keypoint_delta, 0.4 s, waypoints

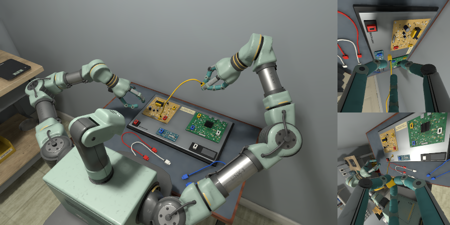R 153 529 679, -52 81 27, 20 42 -89, 12, tips 0 -15 146, 8 5 144, -15 9 146. L -136 718 799, 66 75 4, -5 -2 100, 35, tips 0 26 146, 22 -13 147, -22 -13 147. Base. Camera 1744, 1 71 71, 100 -1 0

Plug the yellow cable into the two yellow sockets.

R441479502482482503467469523t499511495i500500500m511487492 L534510468508485522522483514t500500500i500500500m500500500 B500500500
